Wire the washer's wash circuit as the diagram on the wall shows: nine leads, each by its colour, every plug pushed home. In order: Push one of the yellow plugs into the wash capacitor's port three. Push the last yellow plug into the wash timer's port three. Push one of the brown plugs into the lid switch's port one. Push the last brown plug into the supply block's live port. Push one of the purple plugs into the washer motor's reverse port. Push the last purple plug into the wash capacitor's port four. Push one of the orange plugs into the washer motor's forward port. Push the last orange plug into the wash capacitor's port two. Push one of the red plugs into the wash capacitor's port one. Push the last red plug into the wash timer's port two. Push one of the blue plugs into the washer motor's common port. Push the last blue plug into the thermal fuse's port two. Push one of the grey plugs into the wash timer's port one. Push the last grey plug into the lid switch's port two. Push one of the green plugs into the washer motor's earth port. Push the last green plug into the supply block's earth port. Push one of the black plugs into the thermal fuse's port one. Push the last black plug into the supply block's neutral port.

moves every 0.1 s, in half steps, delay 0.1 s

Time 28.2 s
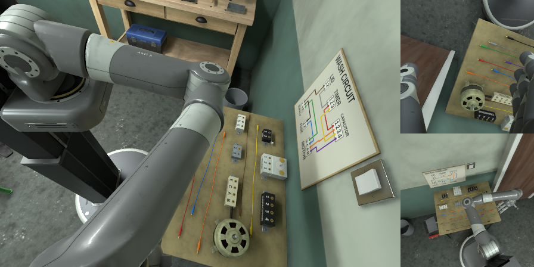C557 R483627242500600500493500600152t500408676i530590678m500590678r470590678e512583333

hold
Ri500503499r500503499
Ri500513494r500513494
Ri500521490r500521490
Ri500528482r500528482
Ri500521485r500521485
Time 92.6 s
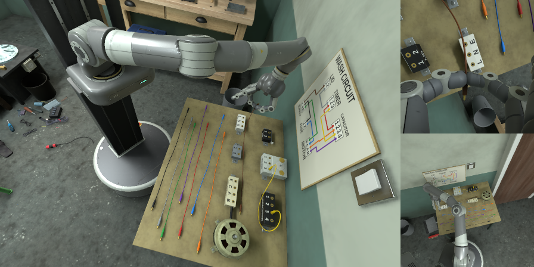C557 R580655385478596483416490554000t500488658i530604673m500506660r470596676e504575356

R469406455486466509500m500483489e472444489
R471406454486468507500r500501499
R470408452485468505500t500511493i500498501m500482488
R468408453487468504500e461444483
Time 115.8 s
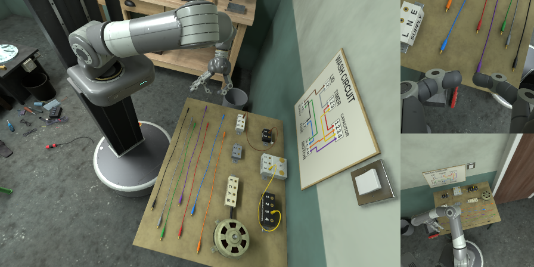C557 R534671415494587452400494502014t500480658i530624657m500518660r470625657e505567367

R460532515526524499500e490524447
R476520510515516499500
hold
hold
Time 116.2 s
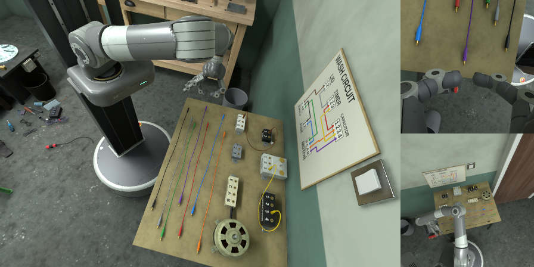C557 R529676418490593463401495513014t500480658i530624657m500518660r470625657e504569360

hold
R494526465516500501500e475500448
R488552435530500503500e450502402
R489554432530500503500e451522399
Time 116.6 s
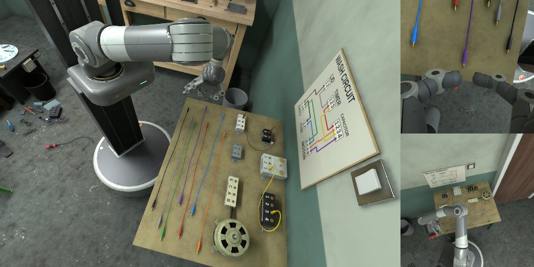C557 R528680413489595471401493513014t500480658i530624657m500518660r470625657e502569355

R491548453523500502500e463540420
R495542480512500501500e484540457
R499534494
R500520500
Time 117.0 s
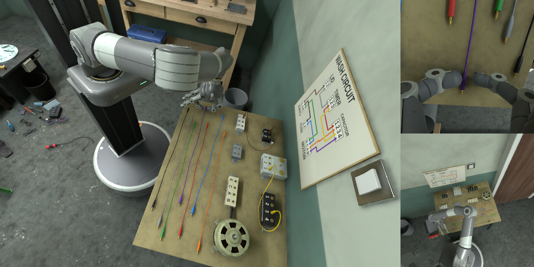C557 R526690405488598484401489511014t500480658i530624657m500518660r470625657e494576339

R500506500
hold
Rt500503501m500496500
Rm500495500
Rt500504501
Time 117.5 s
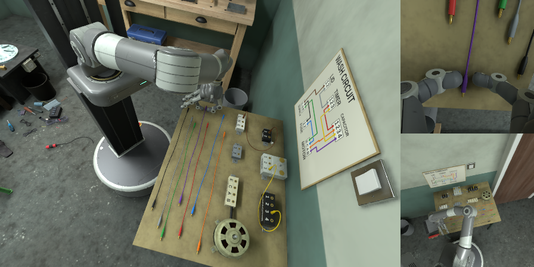C557 R526692405488598484401490511011t500482657i530624657m500516660r470625657e494578339

Rt500503501m500495500
Rt500503500m500495500
Rt500503500m500495500
Rt500503500m500495500
